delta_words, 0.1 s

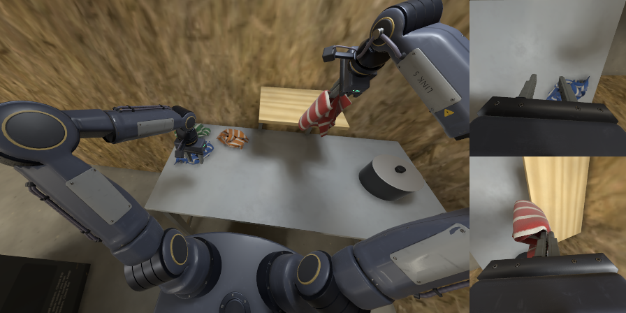R 316 269 469, 7 86 50, 12 -51 85, 3. L -171 548 409, 0 100 0, -97 0 23, 45. Base. Head 8 52. Camera 730, 0 79 61, 100 0 0

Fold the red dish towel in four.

R left 15 down 10 near 25 tipnear 5 tipleft 1 close 3 L right 0 B500500500 E499500
